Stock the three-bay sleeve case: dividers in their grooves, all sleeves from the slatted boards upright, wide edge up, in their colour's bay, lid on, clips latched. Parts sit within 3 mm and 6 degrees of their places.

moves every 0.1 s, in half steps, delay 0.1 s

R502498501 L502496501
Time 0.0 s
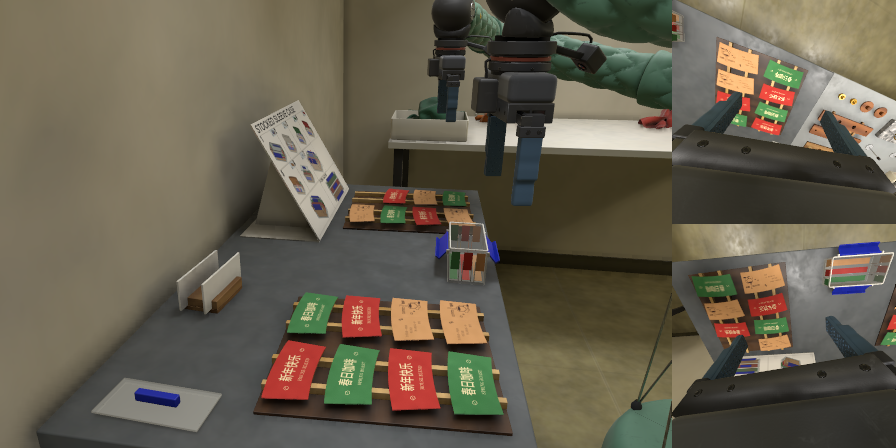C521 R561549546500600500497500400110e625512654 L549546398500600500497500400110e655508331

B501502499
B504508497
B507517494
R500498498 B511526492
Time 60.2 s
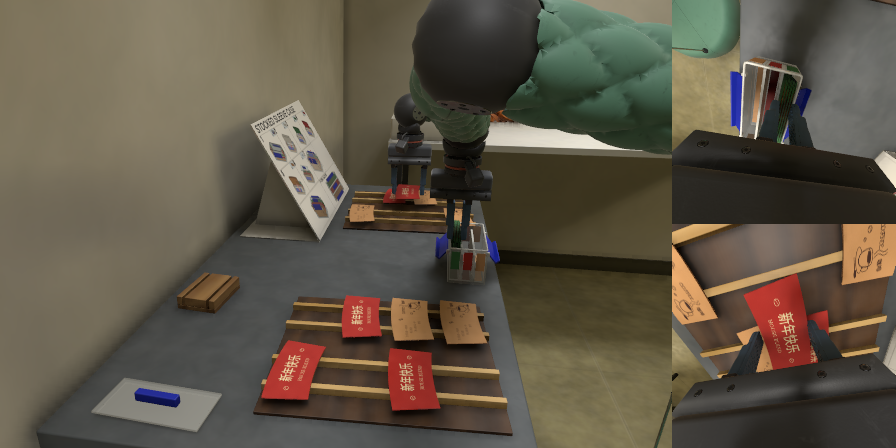C521 R546606594501600499401501517062e667527624 L558598490500600499402500520014e534505372

R481498563
R489508538502504500500
R496510516
R499504502
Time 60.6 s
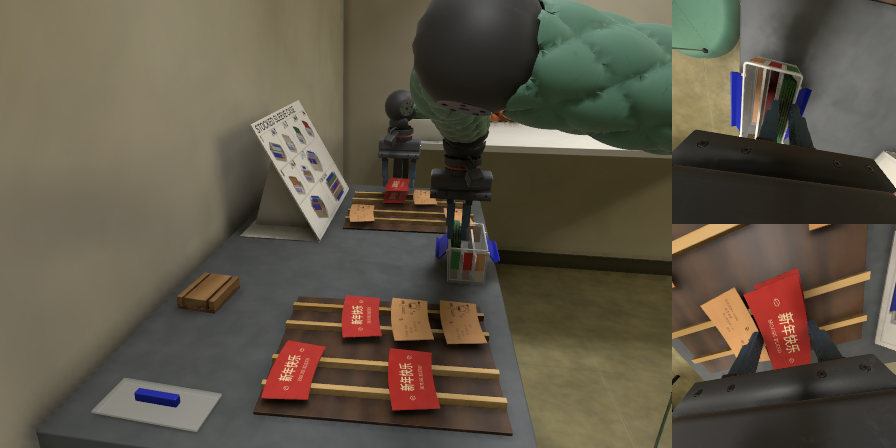C521 R543606606500600499402500521062e666527624 L558598490500600499402500520014e534505372

hold
hold
hold
hold
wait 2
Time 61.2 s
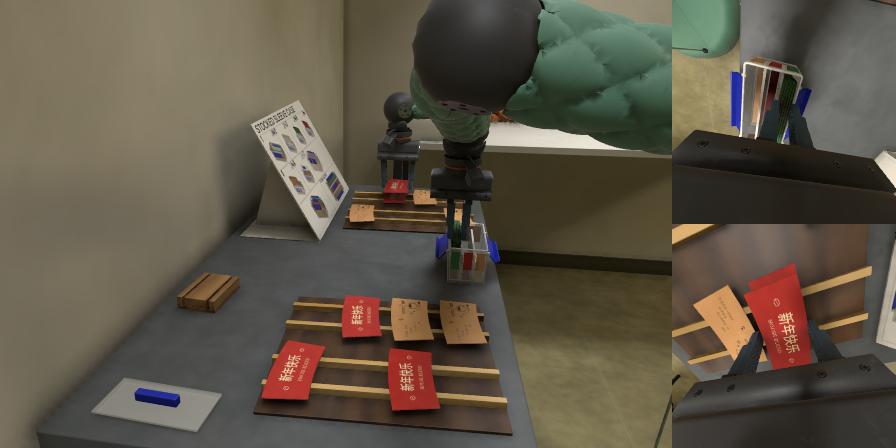C521 R542607606500600500402500522062e666527624 L558598490500600499402500520014e534505372

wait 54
R500506492 L501496498500500502510
R497516486499500502500 L501496498500500502508
R497520486
R500518492
hold
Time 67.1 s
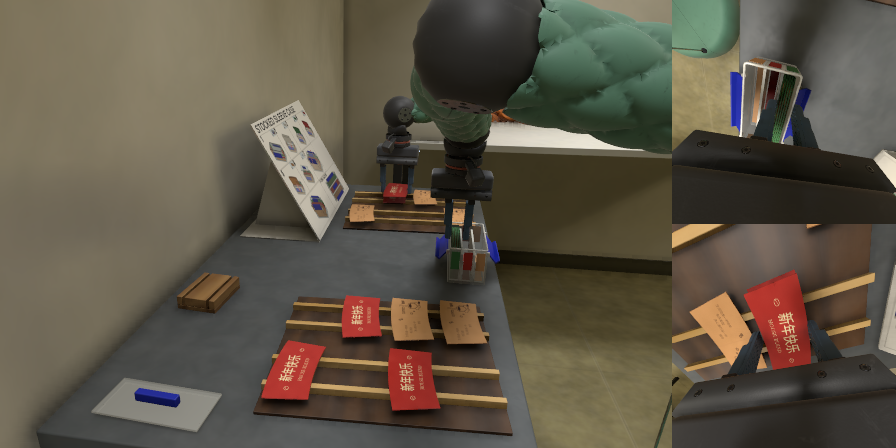C521 R542611604500600499402500522062e665528623 L558598490499600500402499520022e534505372

R501500498500500500510
R501496498500500500507
hold
R501496498
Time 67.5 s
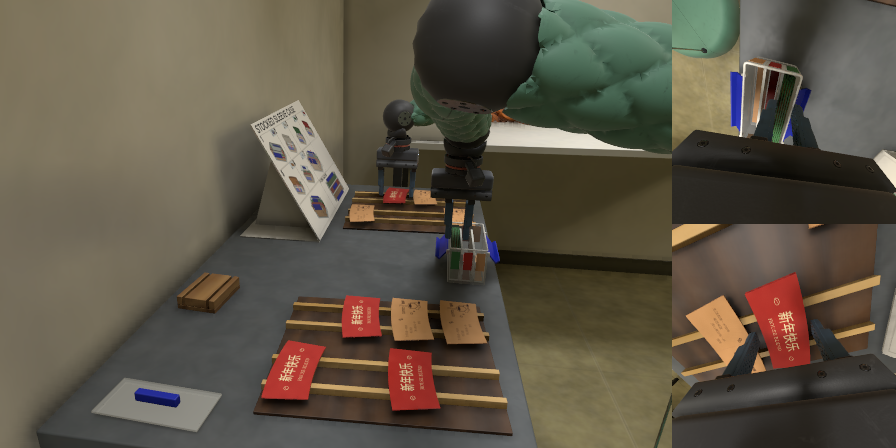C521 R542612604500600499402500522072e664528623 L558598490499600500402499520022e534505372

hold
R501502498
R501508498
hold
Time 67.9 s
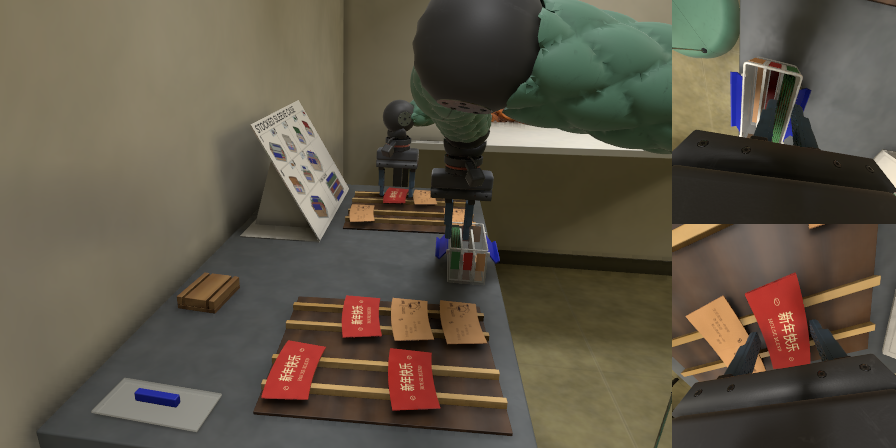C521 R542613604500600499402500522069e664529623 L558598490499600500402499520022e534505372

hold
R501496498500500500481
hold
hold
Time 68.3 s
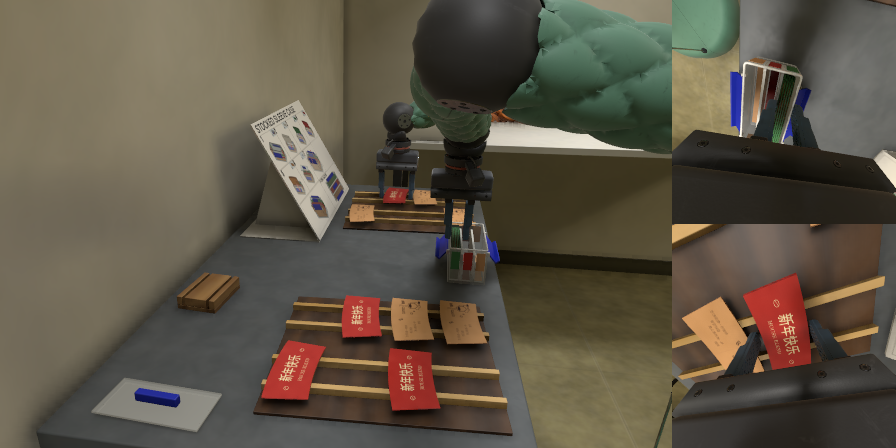C521 R542614604500600499402500522063e664529623 L558598490499600500402499520022e534505372

hold
L501494498
L500472494
R501492498 L498450484500500500508
R500476485 L491446449e507480449
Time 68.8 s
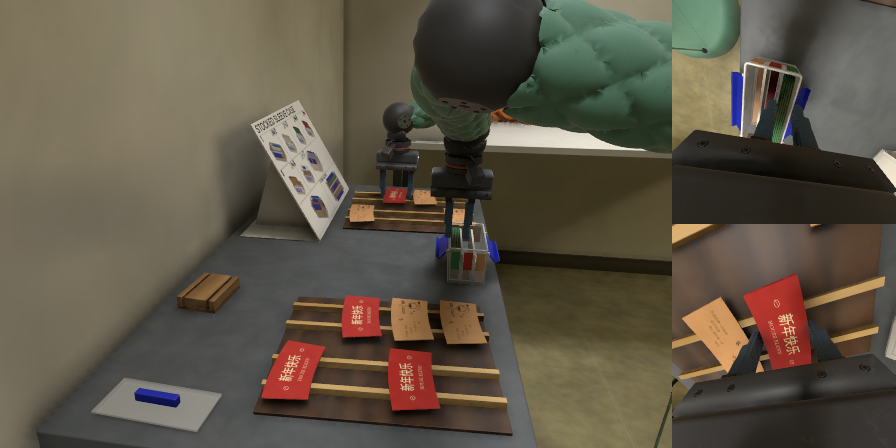C521 R541614604500600499402500522062e664529623 L558595489499600500402499520022e534502369

R496460468 L483458411e511486413
R488464431502498500500 L478464390e516490393
R485482401 L478468390e520498394
R481494387500496500500 L477466392e525498395
